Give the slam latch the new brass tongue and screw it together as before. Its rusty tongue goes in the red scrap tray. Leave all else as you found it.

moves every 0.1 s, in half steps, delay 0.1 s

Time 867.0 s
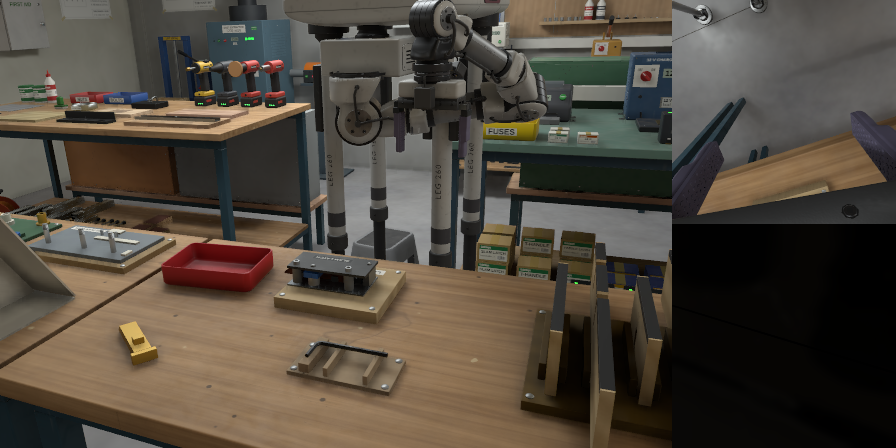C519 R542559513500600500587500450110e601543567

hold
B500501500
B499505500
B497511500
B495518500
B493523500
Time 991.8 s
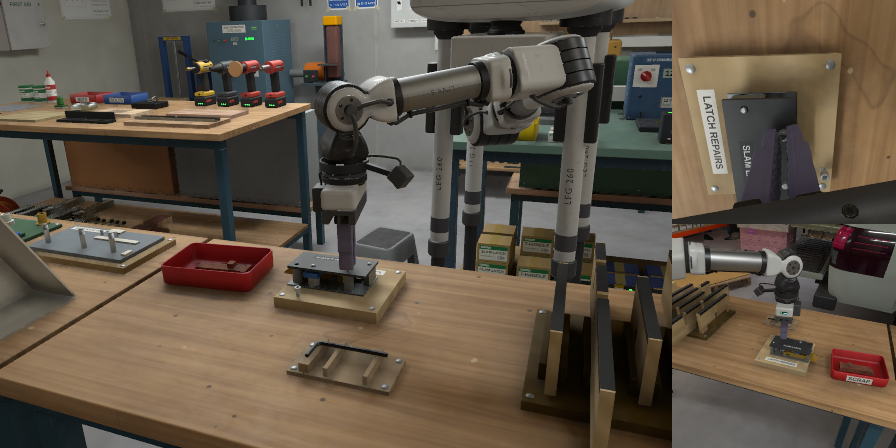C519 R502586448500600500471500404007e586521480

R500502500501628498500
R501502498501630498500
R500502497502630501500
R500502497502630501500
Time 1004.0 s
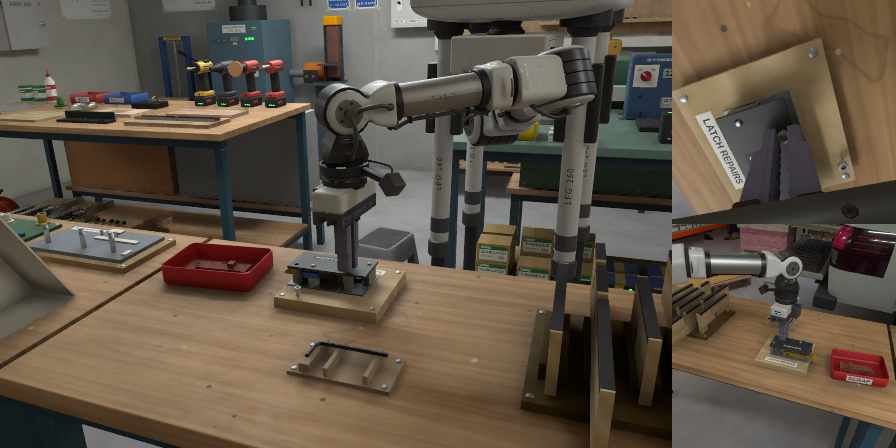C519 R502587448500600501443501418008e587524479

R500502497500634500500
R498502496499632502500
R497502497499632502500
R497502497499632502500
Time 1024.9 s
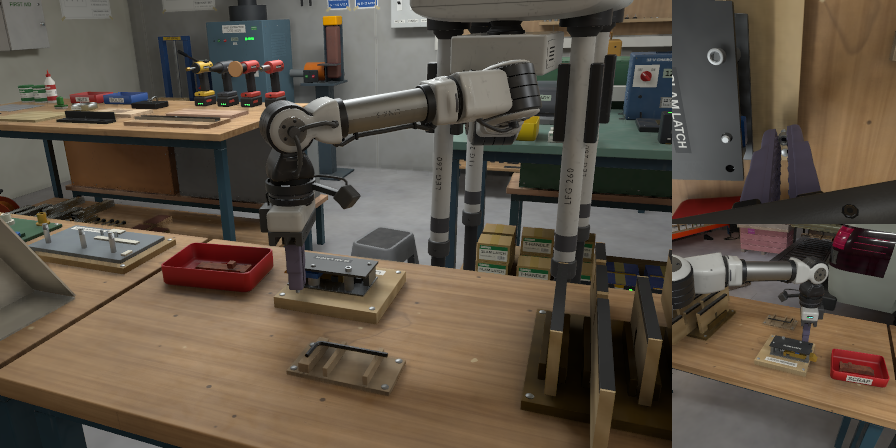C519 R483591444500600500486500401008e566529479

R499436541500512500500
R497450556500516500500
R496480550501516498500
R497504534501512498500
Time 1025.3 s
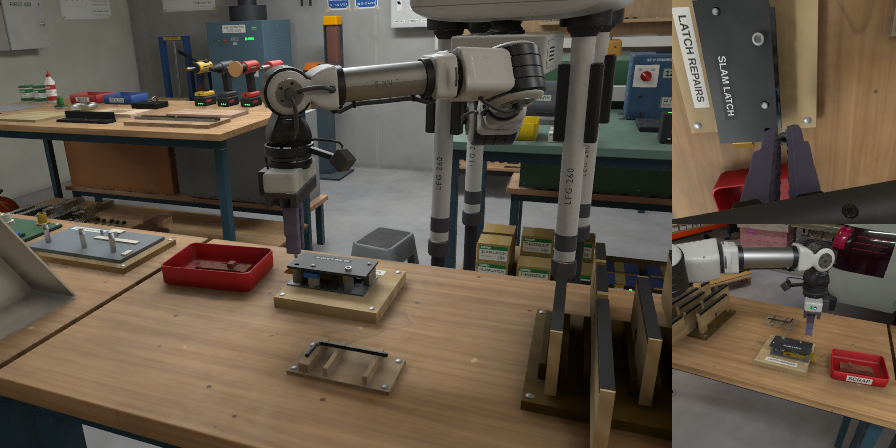C519 R482579453500600500476500403008e569521481

R498520517
R500522506500502500500
R502516501
hold
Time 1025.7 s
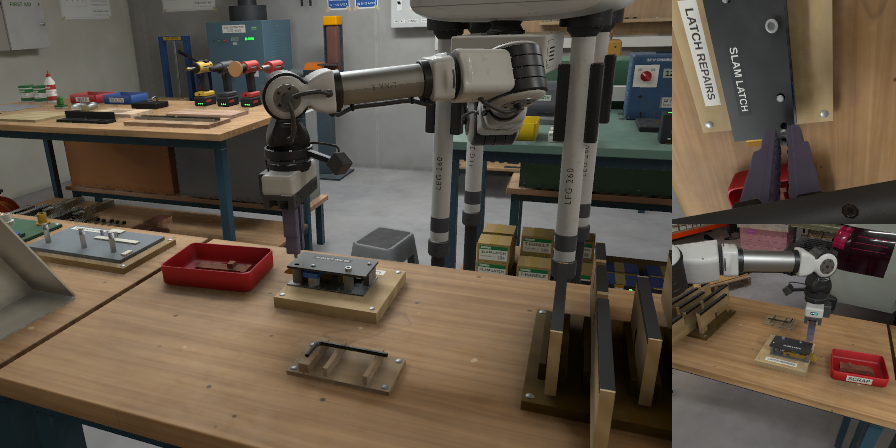C519 R482583456501600500473500404008e569522480

hold
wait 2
R497504500
R497506500
R499510502
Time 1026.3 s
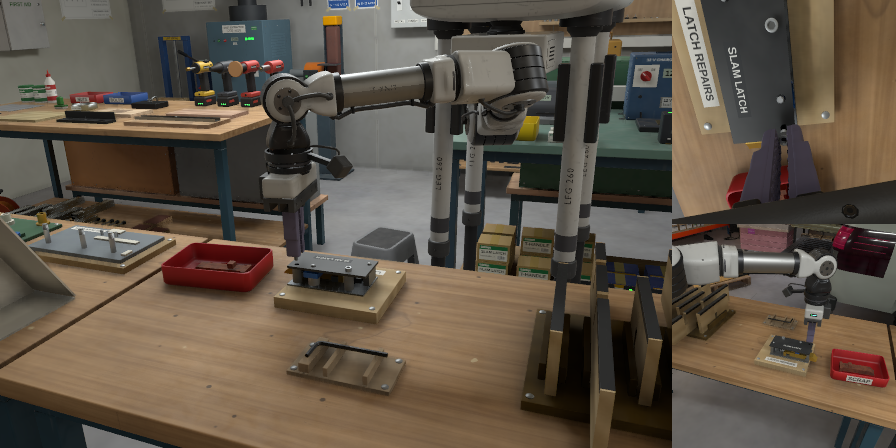C519 R482584456500600500473500404008e569523480

R500510500
R501510498
R501508498
R501512498
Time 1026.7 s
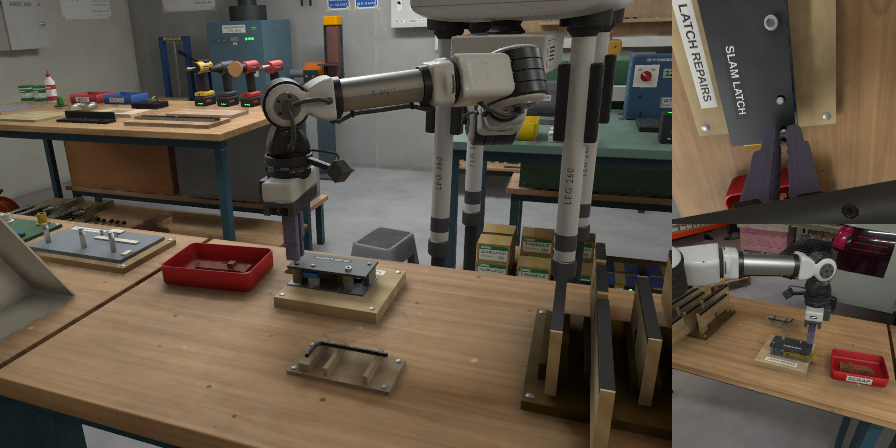C519 R482585456500600500473500404008e569523480

R500500500
hold
hold
hold
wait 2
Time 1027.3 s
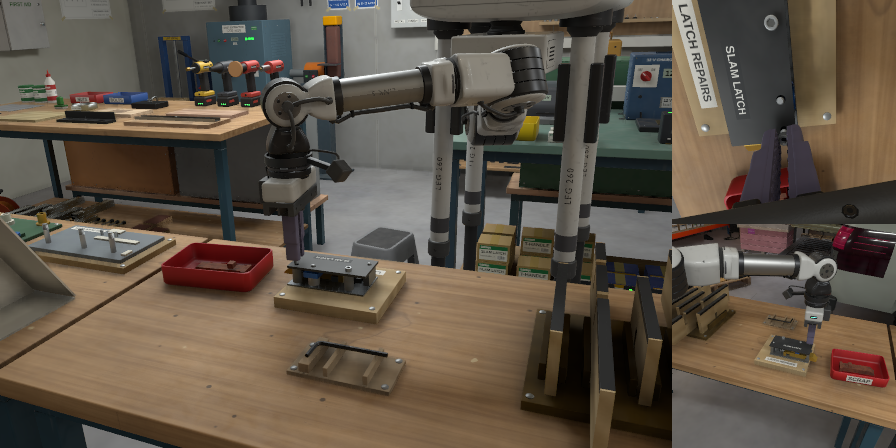C519 R482585456500600500473500404008e569523480

R500498500
R500496500
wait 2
R500498500
hold
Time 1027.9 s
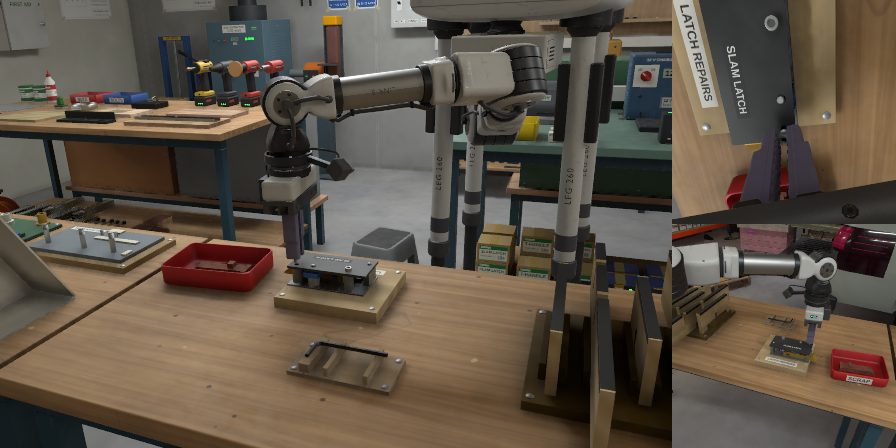C519 R482584456501600500473500404008e569523480

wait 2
R501502498
R501504498502500501500
R501508498
R500510500
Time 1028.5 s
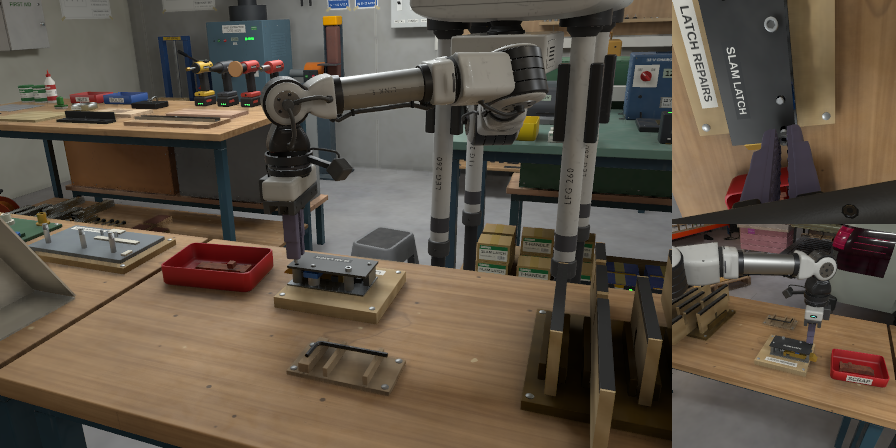C519 R482585456500600500474500404008e569523480

R500510500
R500508500
hold
hold
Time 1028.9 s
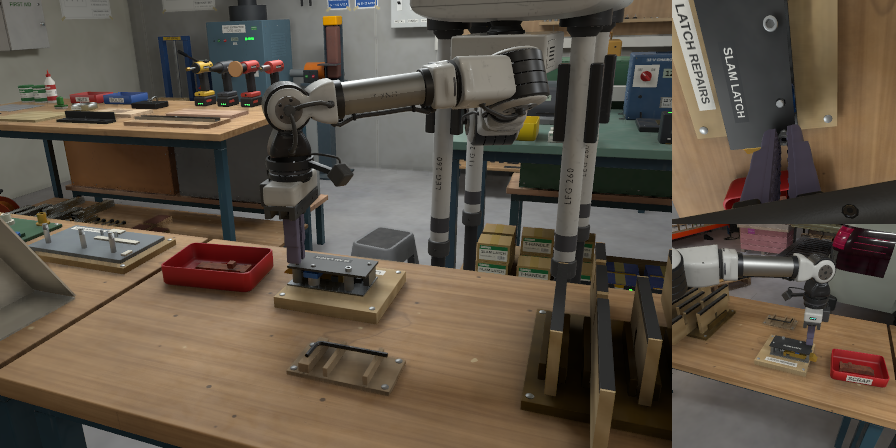C519 R482587456500600501473501404008e569524480

hold
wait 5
R498500499499550502500
R498502499499600502500
R498502499500628500500
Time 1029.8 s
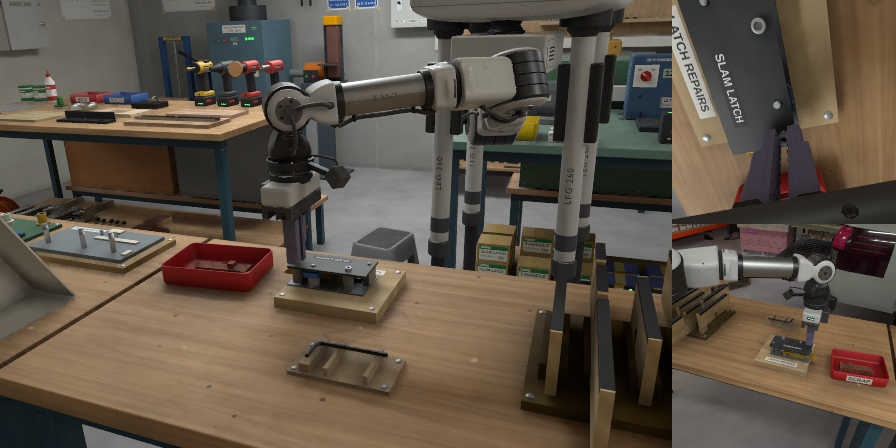C519 R482587456500600500445500416008e570526479

R498502499500630500500
R498502499500632500500
R500502500500632500500
R500502500500630500500
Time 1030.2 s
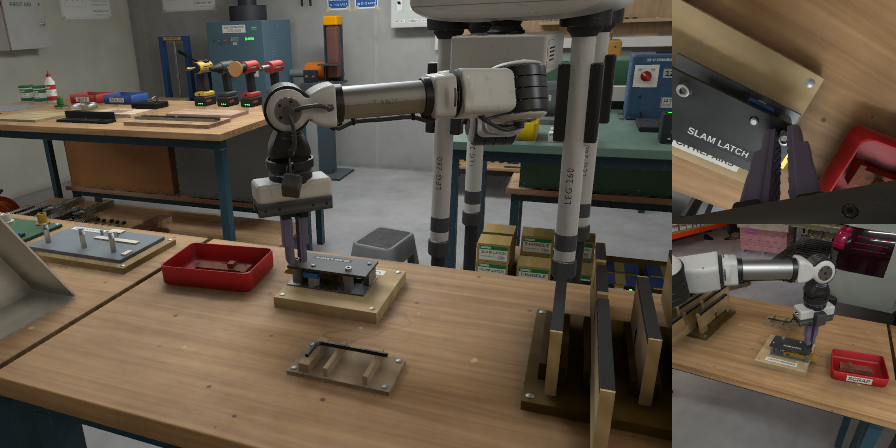C519 R482587456500600500400500491008e570529478

R500502500500630500500
R500502500500630500500
R500502500500632500500
R500502500500630500500
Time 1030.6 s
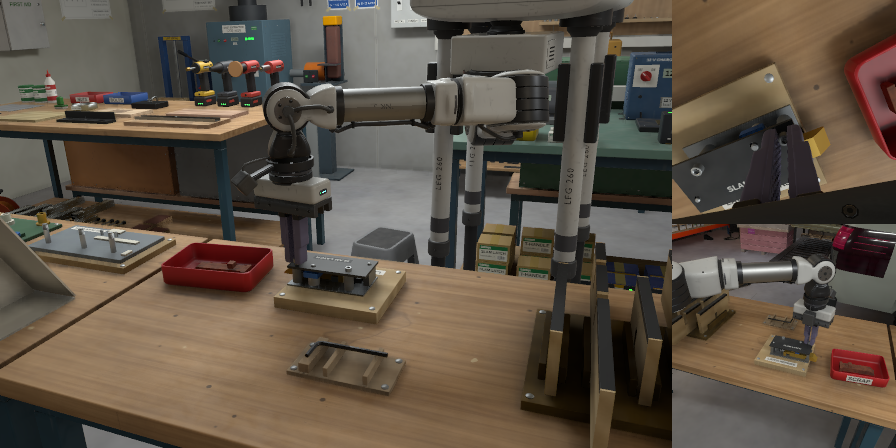C519 R482587456500600500423500564008e570532477

R500502500500630500500
R500502500500630500500
R500502500501632498500
R500502500501630498500
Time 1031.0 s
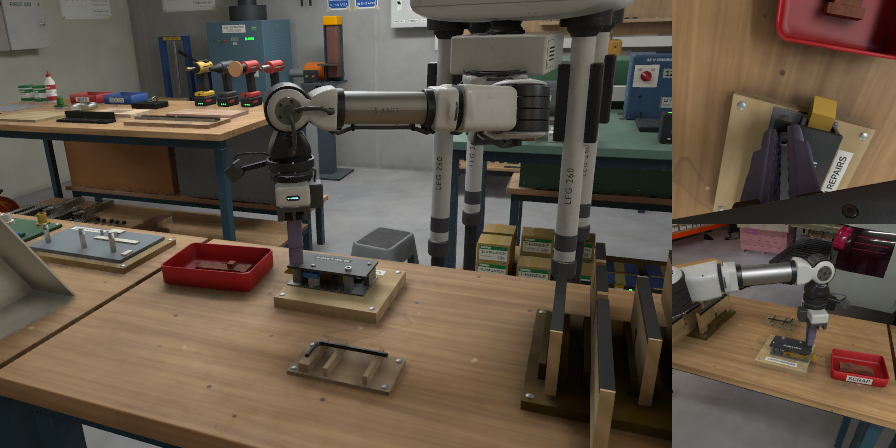C519 R482587456500600500513500599008e570536476

R500502500500630500500
R500502500500630500500
R500502500500632500500
R500502500500630500500
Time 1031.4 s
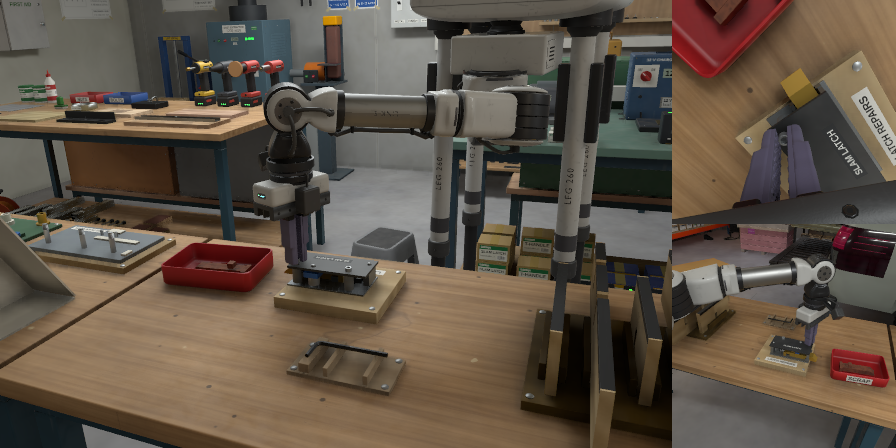C519 R482587456499600500579500561008e570537476

R500502500500630500500
R500502500500630500500
R500502500500630500500
R500502500498630499500
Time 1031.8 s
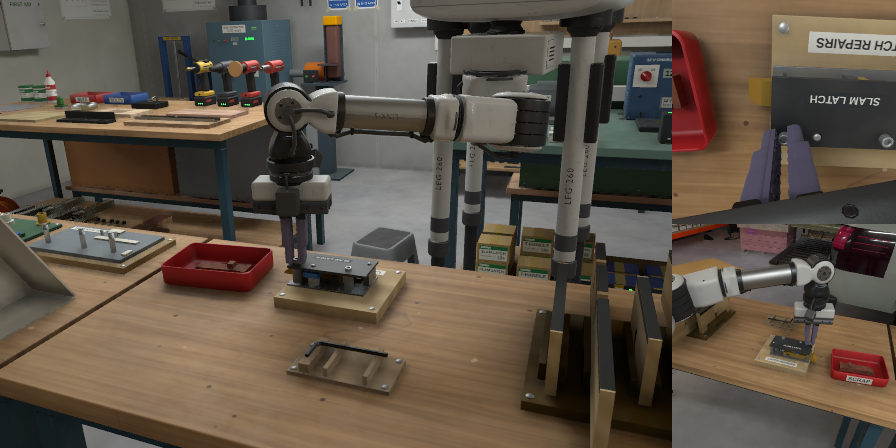C519 R482587456499600500594501466008e570540476

R500502500498622499510
R500502500500582500507
R500502500500536500500
hold
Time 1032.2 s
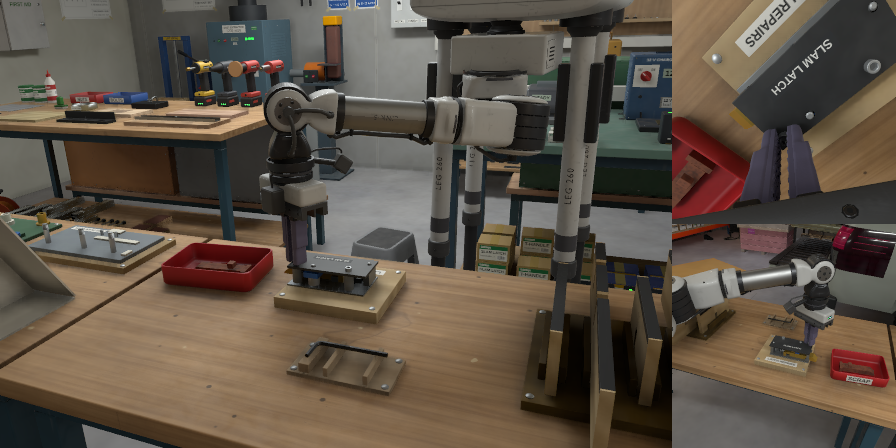C519 R482587456499600500559501420018e570541475

R500500500500492500500
R500500500500450500500
R498500499500402500500e497500500
R498500499500376500500
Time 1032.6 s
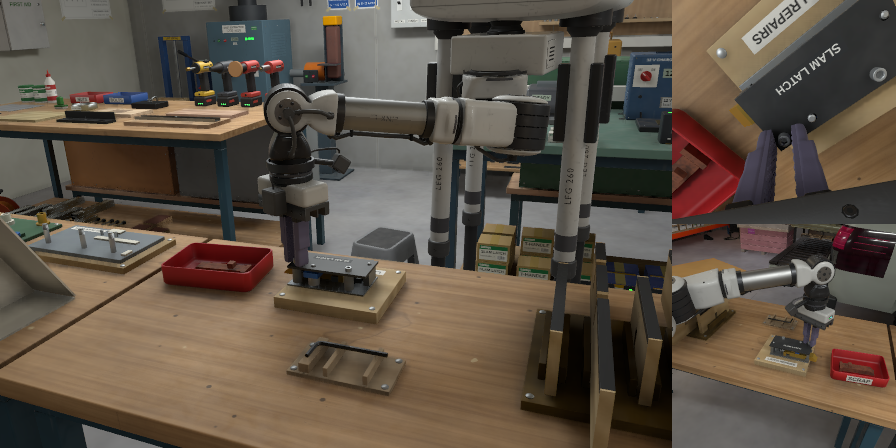C519 R482587456500600500575500433015e570541475

R500500500500370500500
R500500500500370500500
R500498500500370500500
R500498500500370500500
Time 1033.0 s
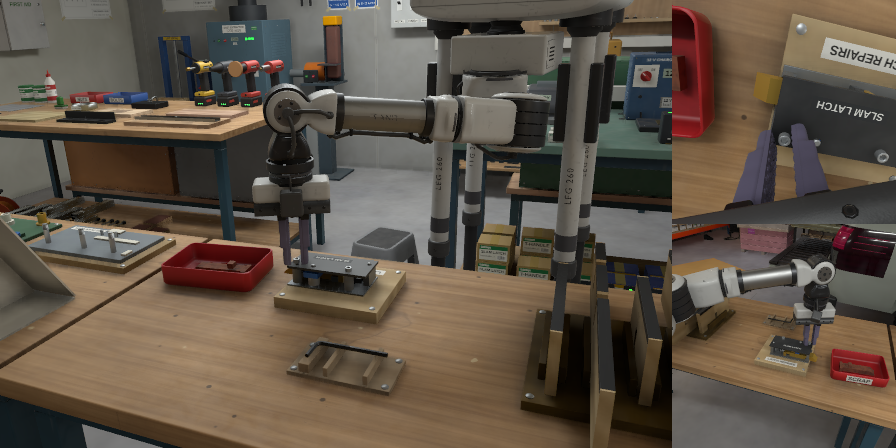C519 R482587456500600500599500516015e570540476

R500500500500368500500
R500500500500368500500
R498500499500370500500
R500500500500370500500
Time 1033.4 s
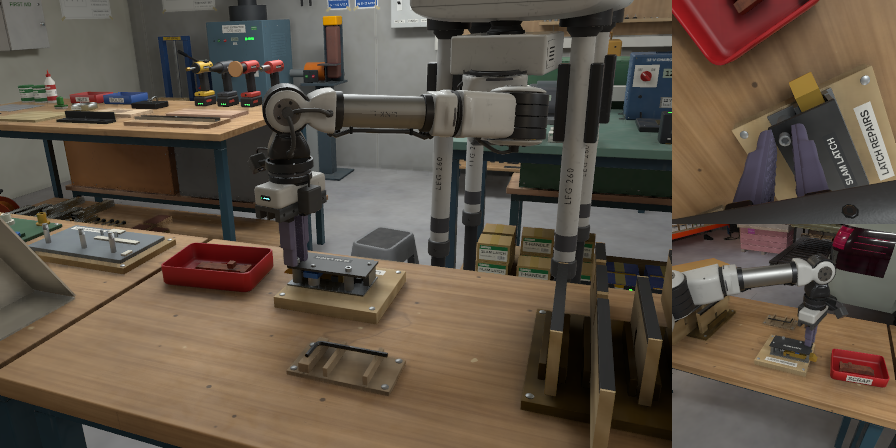C519 R482587455500600500539500592015e570537476

R500500500499370502500
R500500500499370502500
R500500500500370500500
R500500500502370501500
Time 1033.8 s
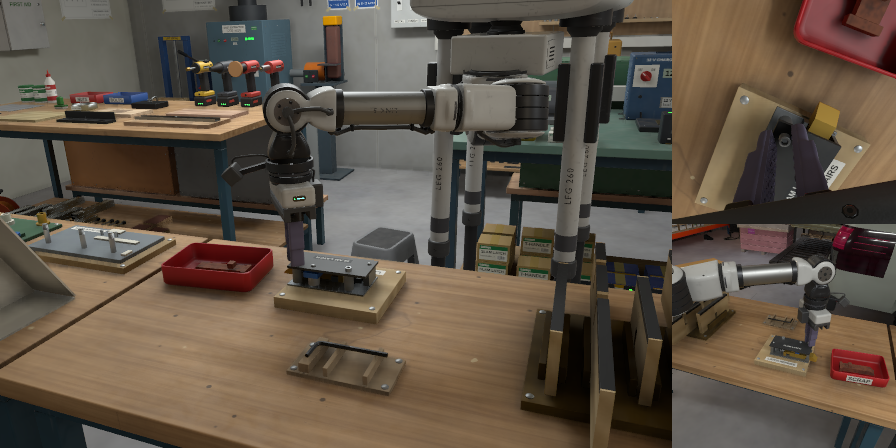C519 R482587455500600500453500588015e570534477

R500500500500370500500
R500498500500368500500
R497498500500368500500
R498500499500370500500
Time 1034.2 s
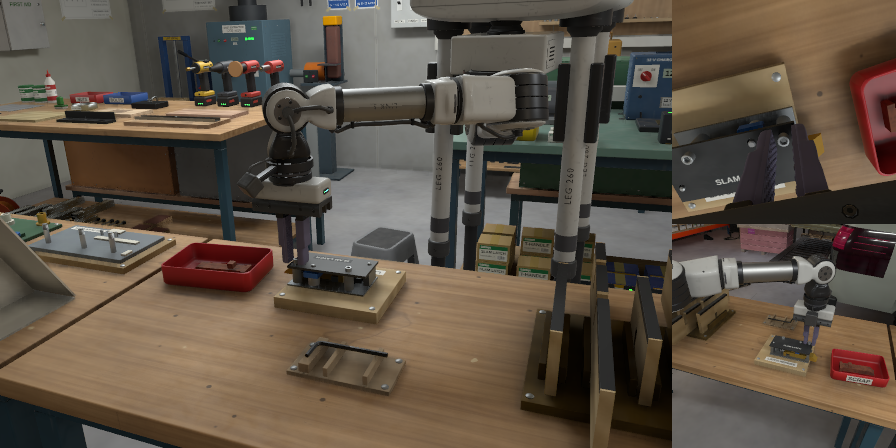C519 R482587455500600500402500517015e570530478

R500500500500370500500
R500500500500370500500e499486504
R499500502500370500500
R500500500500370500500
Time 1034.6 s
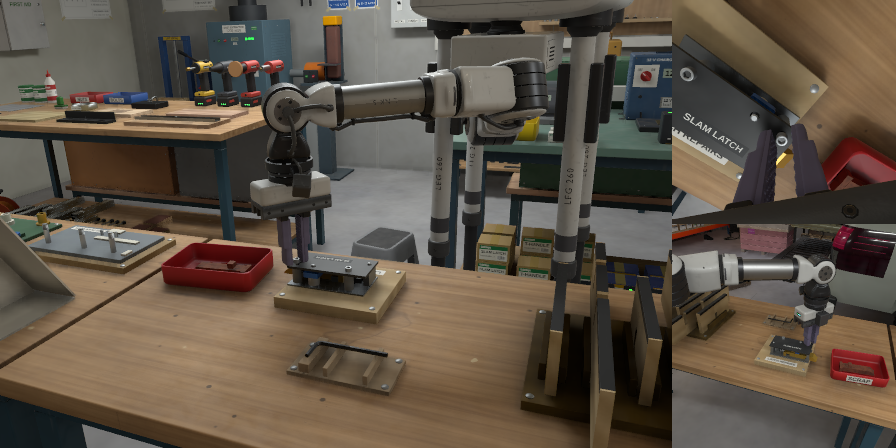C519 R482587455500600500425500434015e569527479

R500498500500378500492
R500498500500420500500
R500500500500466500500
hold
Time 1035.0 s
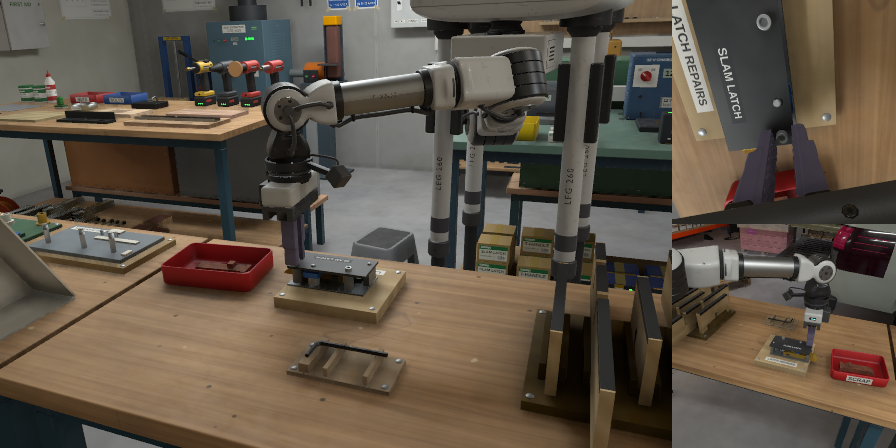C519 R482587455500600500472500404014e569524480

hold
R500500497500500500497
R500500497499500502497
R500502497499500502497
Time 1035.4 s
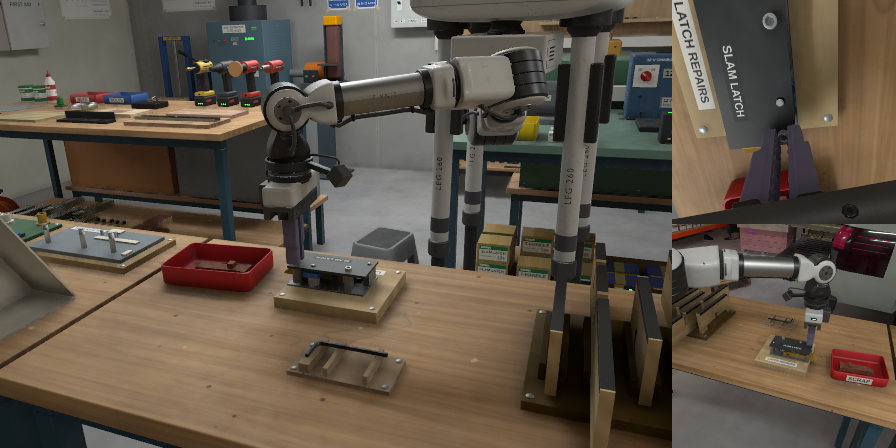C519 R482586456500600501474501404008e569524480

hold
hold
R498502499500550500500
R500502497498600499500
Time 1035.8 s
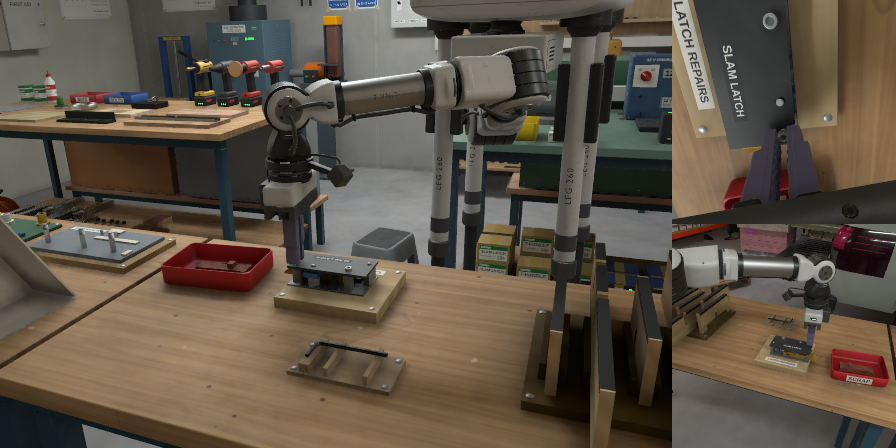C519 R482586456500600500465500406008e569525479

R500502497500630500500
R500502497500632500500
R498502496499632502500
R498502496499632502500
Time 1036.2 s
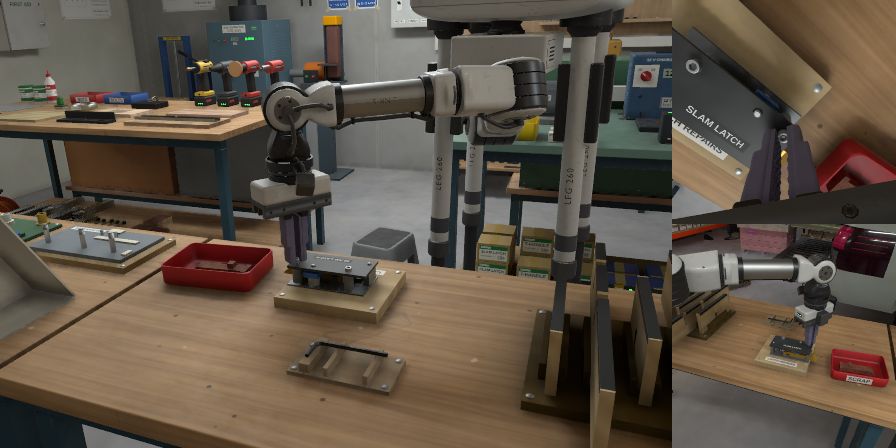C519 R482586456500600501405500468008e569529478

R498502496499632502500
R497502495500632500500
R495502496499632502500
R495502496499632502500
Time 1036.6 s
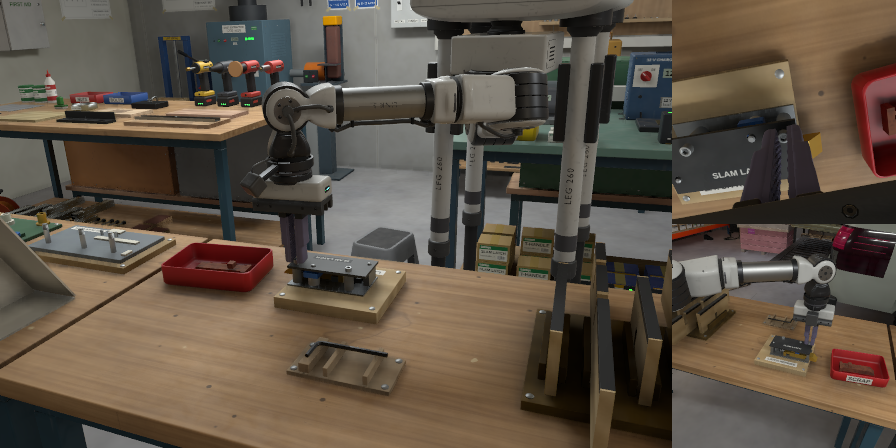C519 R482586456501600501416500554008e570532477

R495502496500634503500
R495502496500634503500
R494502498500632503500
R494502498499632502500
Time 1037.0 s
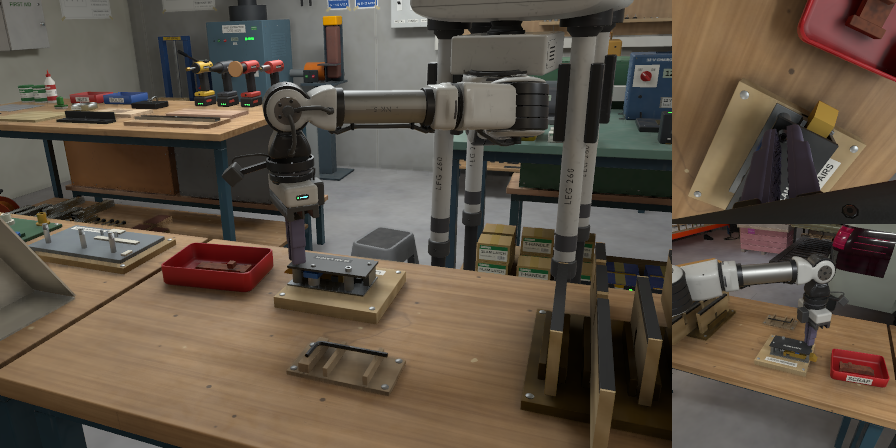C519 R483586456500600500489500599008e570535477

R494502498499632502500
R494502498500634503500
R494502500502632501500
R494502500502632501500
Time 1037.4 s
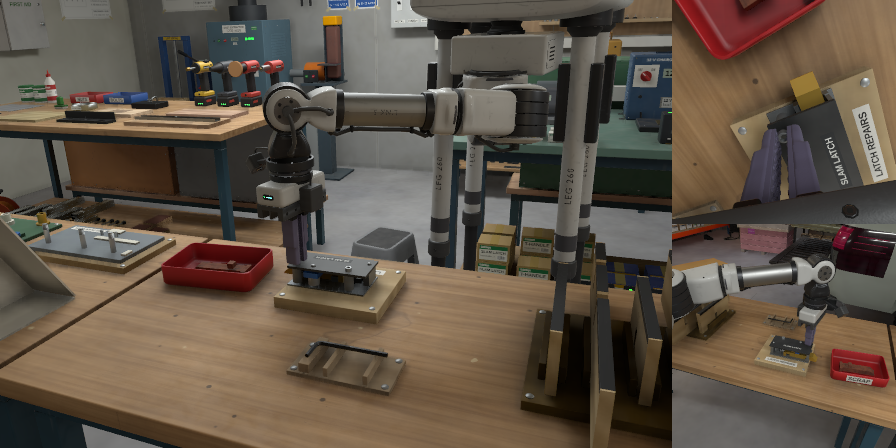C519 R483586455500600500571500570008e570537476

R494502500502632501500
R494504500500634503500
R496502502500634503500
R496502502500634500500
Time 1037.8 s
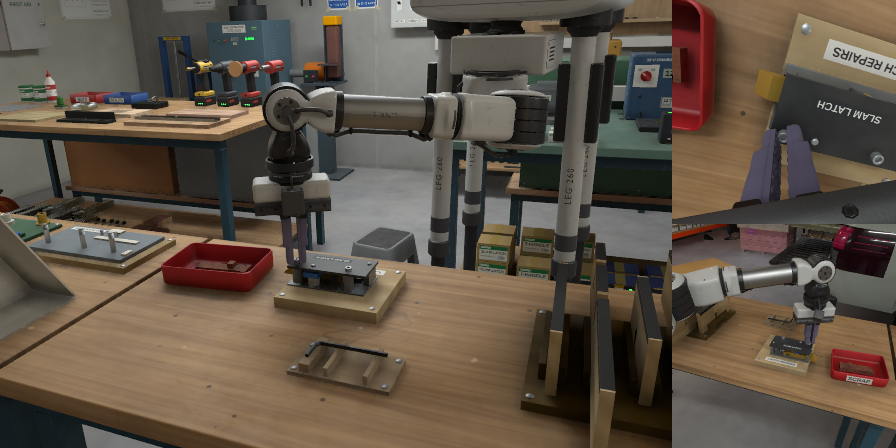C519 R482586455500600500599500488008e570539476

R496504502500632500500
R497504500500624500507
R499504502502584501500
hold
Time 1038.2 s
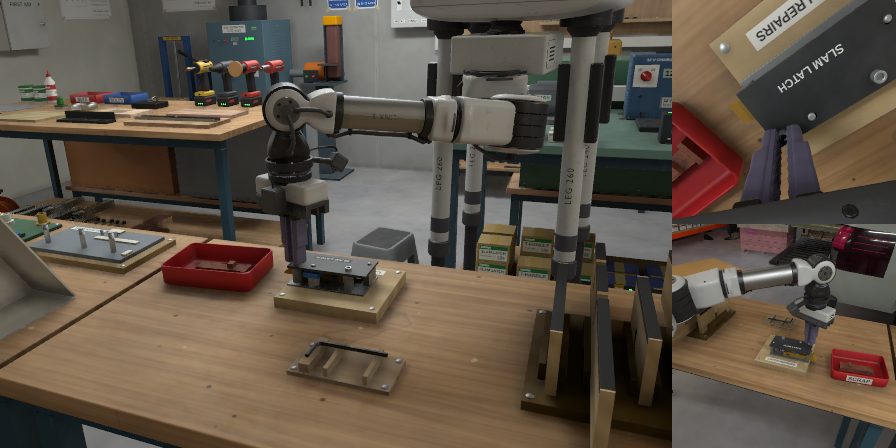C519 R482586455500600500565500424008e569540476

hold
R498500499500494500500
R500498500500452500500e496506499
R500498500500404500500
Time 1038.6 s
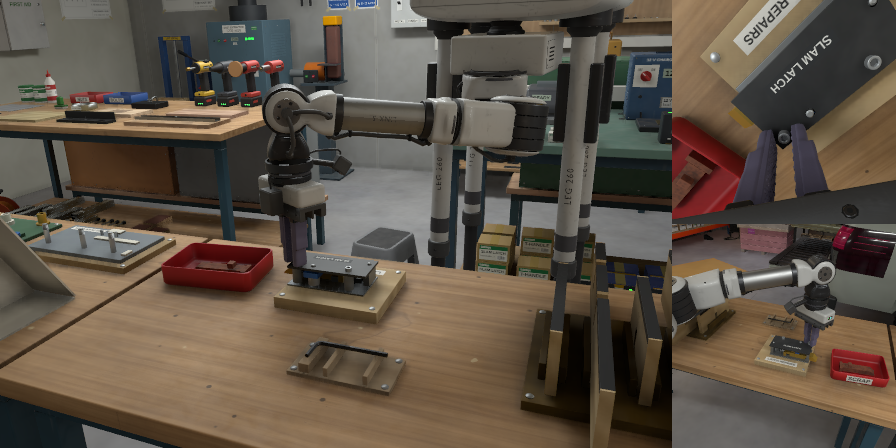C519 R482587455500600500568500427015e569541476

R500502500500376500500
R500500500500370500500
R500500500500370500500
R500500500500370500500
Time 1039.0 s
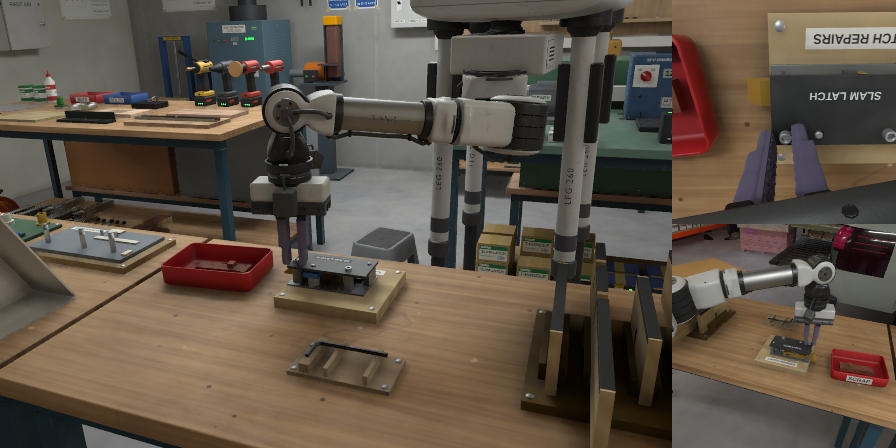C519 R482587456500600500600500505015e569540476

R500500500500370500500
R500500500500368500500
R500500500500368500500
R500500500500370500500
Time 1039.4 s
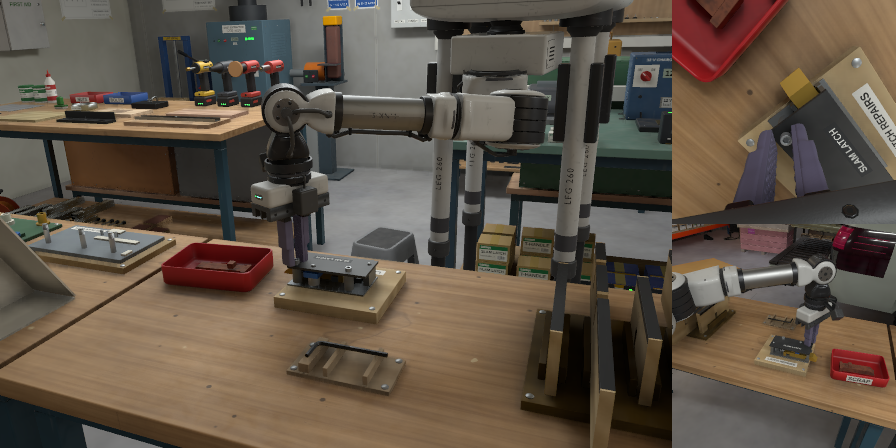C519 R482587455500600500567500574015e569539476

R500500500499370502500
R500500500499370502500
R500500500500370500500
R500500500500370500500
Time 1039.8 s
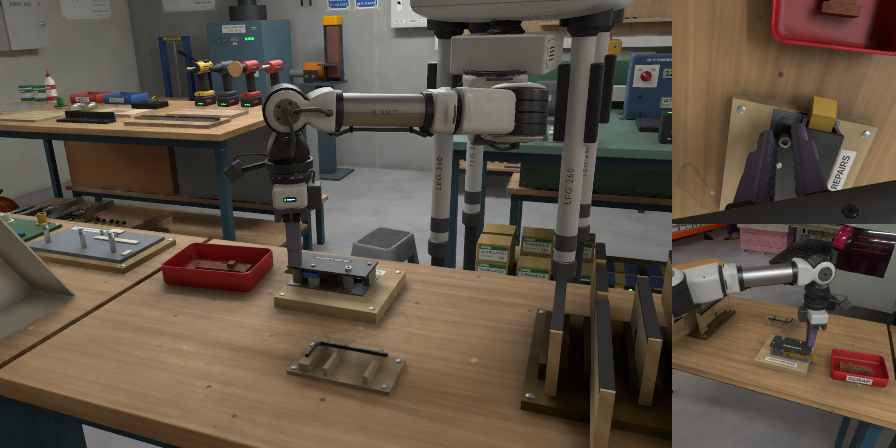C519 R482587456500600500473500596015e570535476

R500500500500370500500
R500498500500370500500
R500500500500368500500
R500500500500368500500
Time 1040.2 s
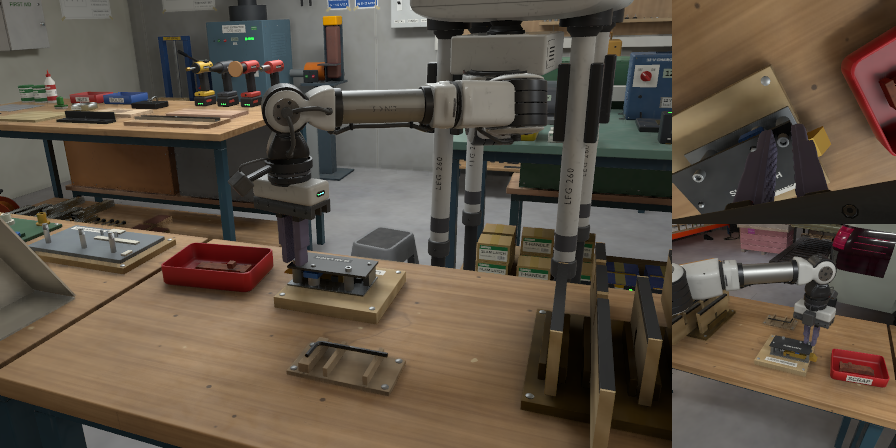C519 R482587455500600500408500539015e569532477

R500500500499370502500
R500500500499370502500
R500500500500370500500
R500500500500370500500
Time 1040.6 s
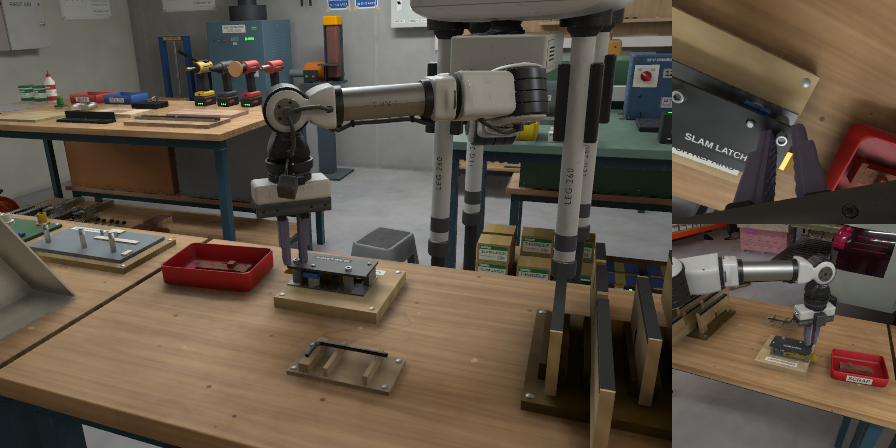C519 R482587456500600500407500463015e570529478

R500500500500370500500
R500498500500378500492
R500498500502418501500
hold
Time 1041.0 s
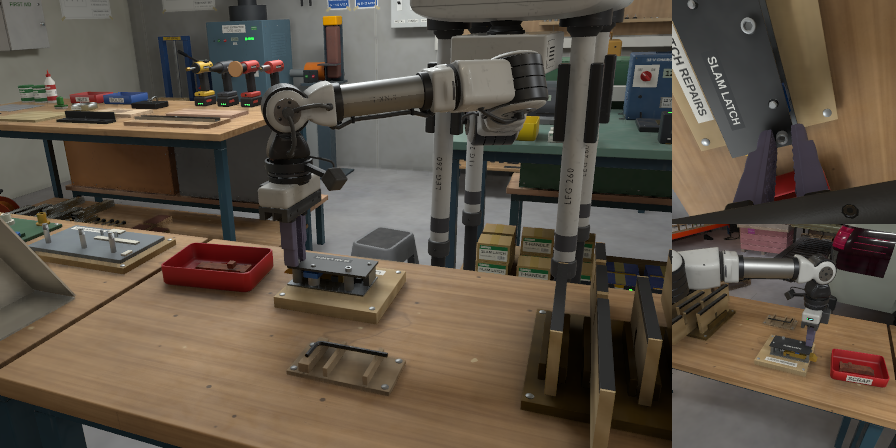C519 R482587455500600500467500406015e569525479

R500502500500494500500
hold
hold
hold
R498502499500500500497
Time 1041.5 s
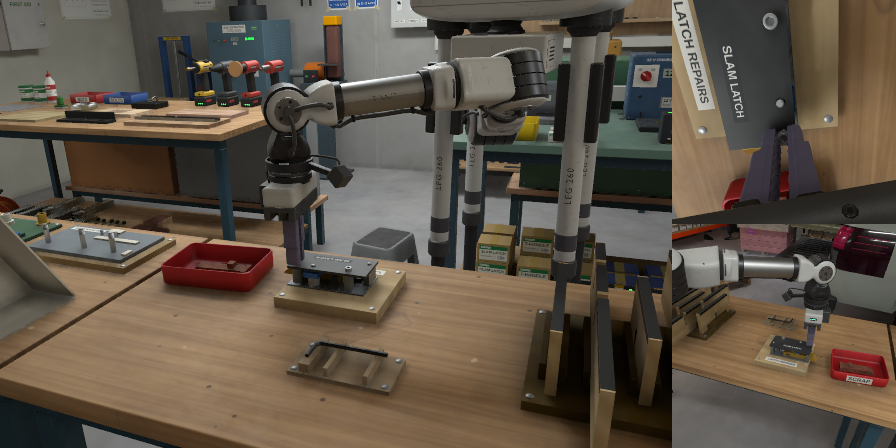C519 R482587456500600501474501403008e569525480

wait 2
R498502499499552502500
R498502499499602502500
R498502499500630500500
R498502496500632500500
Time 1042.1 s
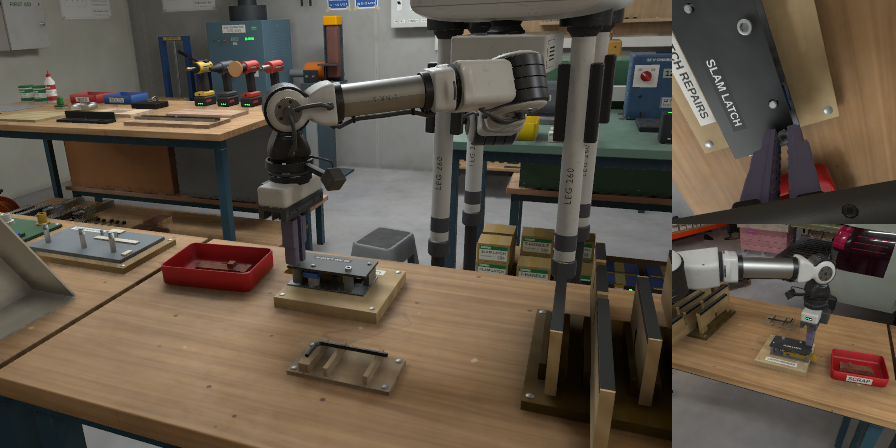C519 R482587456500600500437500423008e569527479

R498502496500632500500
R498502496499632502500
R497502497499632502500
R497502497499632502500
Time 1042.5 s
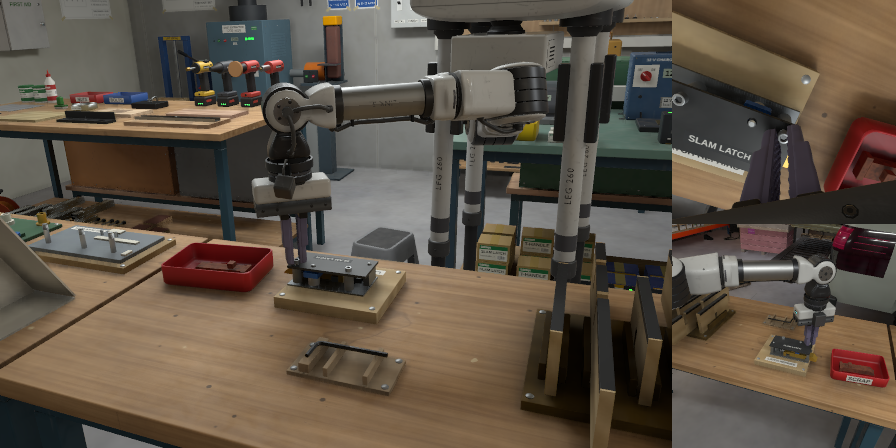C519 R482587456500600501400500501008e570531478

R495502496499632502500
R495502496499634502500
R495502496502634501500
R495502496502632501500
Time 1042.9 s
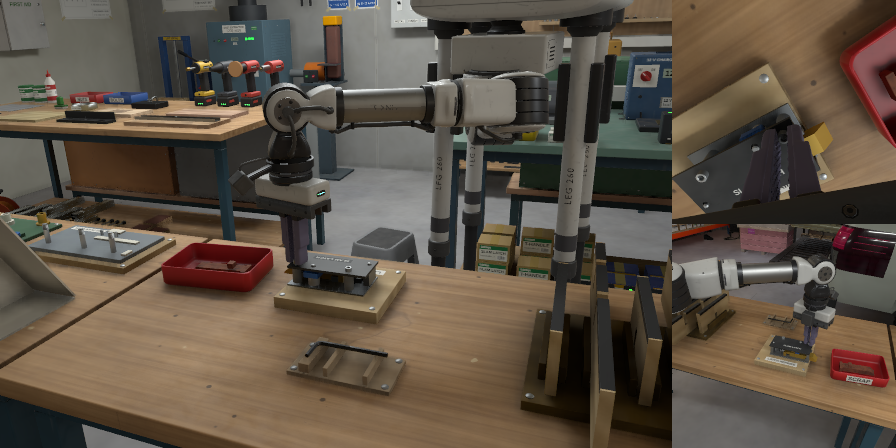C519 R482587456500600500430500571008e570533477

R494502498500632503500
R494502498500632503500
R494502498500634503500
R494502498499634502500
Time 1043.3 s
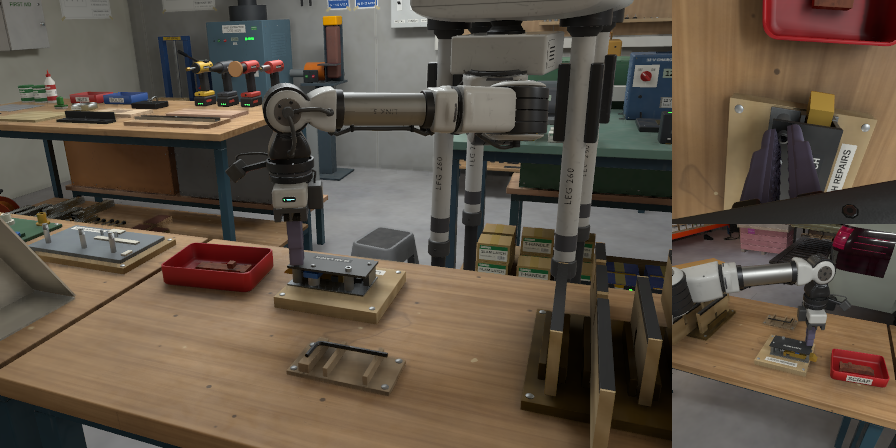C519 R483587456501600501522499597008e570536476

R496502499500634503500
R494502500500632503500
R494502500500632503500
R494502500500632500500
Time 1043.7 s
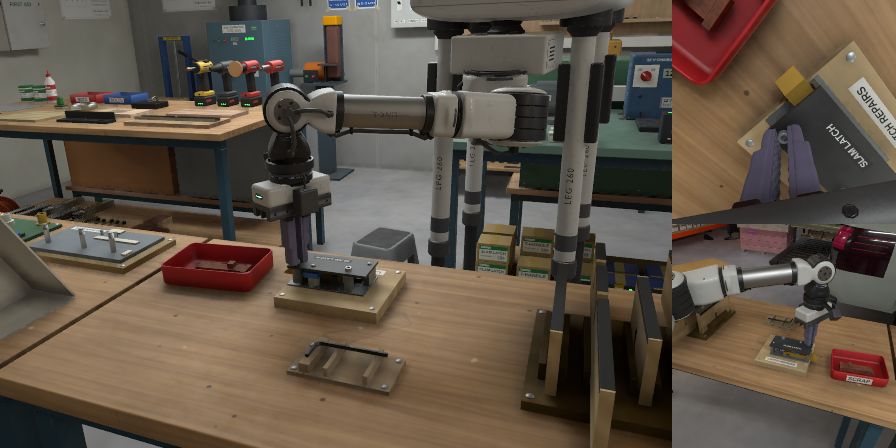C519 R482587455500600500590500543008e570538476

R496502502500634500500e494518498
R496502502502634501500
R497502500502634501500
R497502500502624501507
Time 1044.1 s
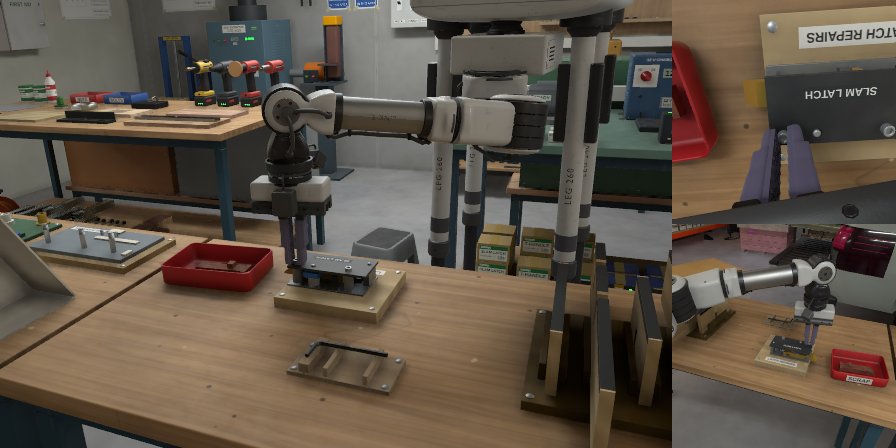C519 R482587455501600500594499467008e569541476

R497502500502582501500
R497502500502536501500
hold
hold
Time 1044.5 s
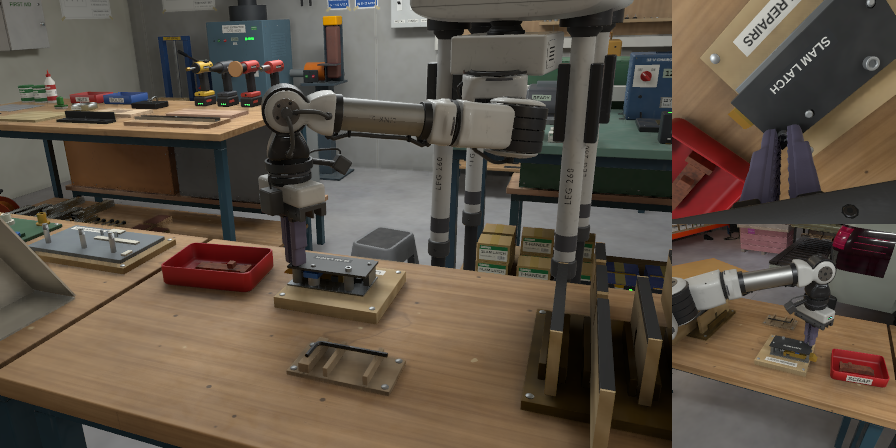C519 R482587455500600500560500420011e569542476

hold
R500500500499492502500
R500500500500450500500
R500500500500404500500
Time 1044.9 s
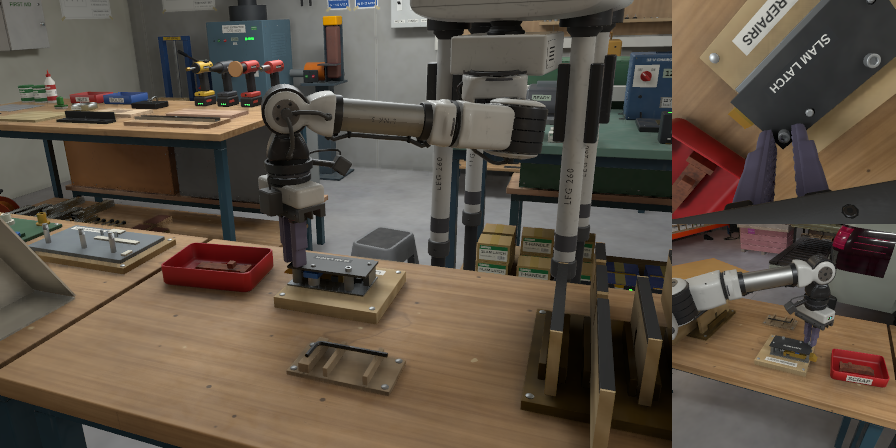C519 R482587455500600500561501421015e569542475

R500500500500376500500
R502500501500370500500
R502498501500370500500
R500498500500370500500
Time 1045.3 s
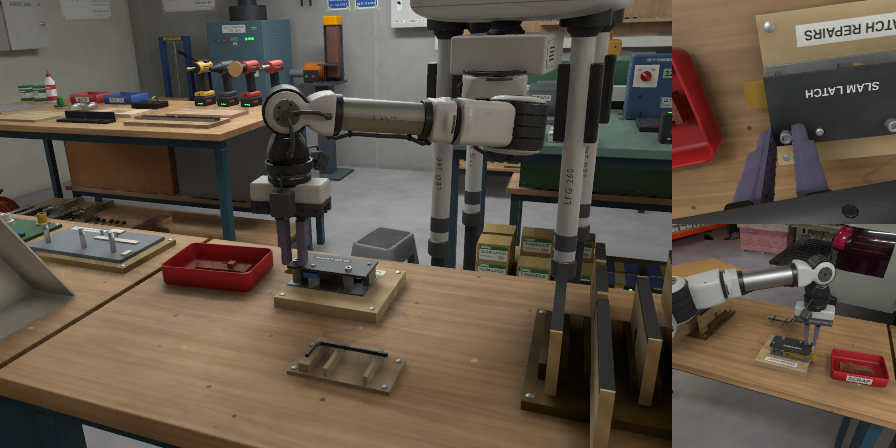C519 R482587456500600500598500483015e569540476

R498500499500370500500
R500502500500368500500
R500500500500368500500
R500500500500370500500
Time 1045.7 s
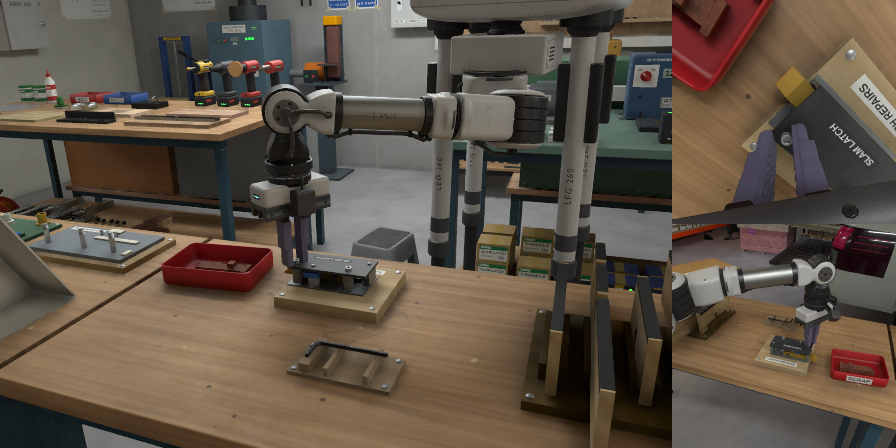C519 R482587456500600500567500574015e569537476

R501500498500370500500
R500500500500370500500e502494501
R500498500499370502500
R500500500499370502500
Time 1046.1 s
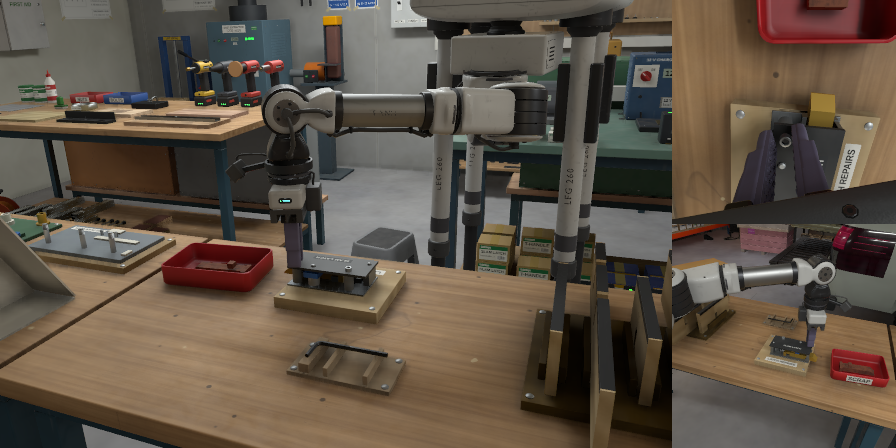C519 R482587455500600500495500600015e569536476

R500500500500370500500
R500500500500368500500
R500500500500370500500
R500500500500370500500
